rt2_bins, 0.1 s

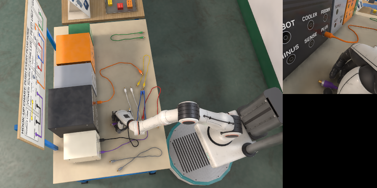R 684 -328 5, 47 -1 -88, -3 -100 0, 13, tips 24 42 155, 25 91 156, 9 61 105, -14 57 94, -30 56 84. Base. Camera 693 146 1683, -15 -35 -93, -94 33 3

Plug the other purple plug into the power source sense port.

0 128 128 127 128 128 128 231 128 128 128 128 128 128 128 128 128 128 128 128 128 128 128 128 128 128
